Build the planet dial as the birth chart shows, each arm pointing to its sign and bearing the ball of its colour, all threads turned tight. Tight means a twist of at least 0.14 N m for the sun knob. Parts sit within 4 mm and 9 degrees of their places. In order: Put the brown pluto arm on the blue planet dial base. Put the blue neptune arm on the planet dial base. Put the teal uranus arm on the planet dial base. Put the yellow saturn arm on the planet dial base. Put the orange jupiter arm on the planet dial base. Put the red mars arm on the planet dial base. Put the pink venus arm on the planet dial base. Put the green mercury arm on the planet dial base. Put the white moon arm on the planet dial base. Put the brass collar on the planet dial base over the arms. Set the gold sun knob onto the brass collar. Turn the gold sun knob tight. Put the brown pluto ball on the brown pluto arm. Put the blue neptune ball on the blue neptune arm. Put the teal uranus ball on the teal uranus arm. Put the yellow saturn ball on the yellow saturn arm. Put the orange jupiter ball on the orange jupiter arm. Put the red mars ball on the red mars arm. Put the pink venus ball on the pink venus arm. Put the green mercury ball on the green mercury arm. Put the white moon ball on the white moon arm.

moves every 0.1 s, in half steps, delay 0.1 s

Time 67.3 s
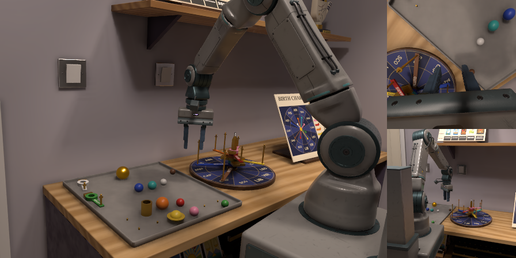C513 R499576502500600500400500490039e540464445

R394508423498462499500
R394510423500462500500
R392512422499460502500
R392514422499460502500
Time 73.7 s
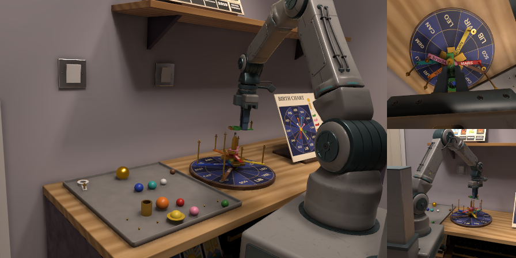C513 R548565541500600500522500402012e570462467

R499530497
R499542497e486512513
R500544500
R502554501
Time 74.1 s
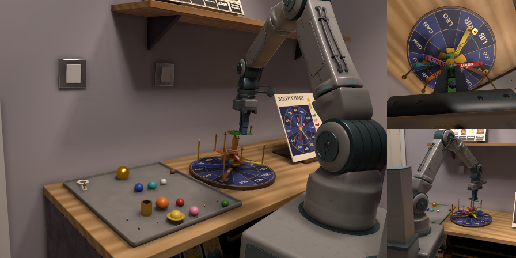C513 R548571540500600500522500402012e568465469

R502560501
R500554500
R500540500
R501522498
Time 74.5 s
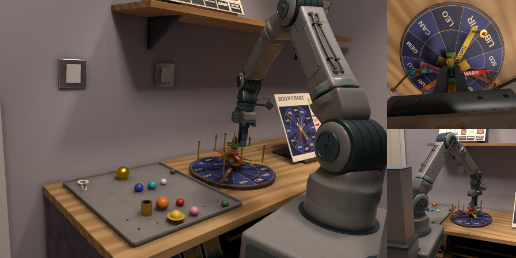C513 R548582541500600500522500402012e566469474

hold
hold
R500502500501500498537
hold
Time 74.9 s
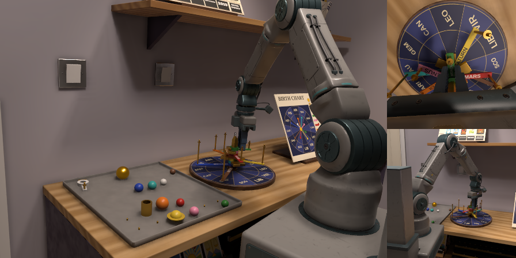C513 R548584540499600500522500402012e566469474

hold
hold
hold
hold
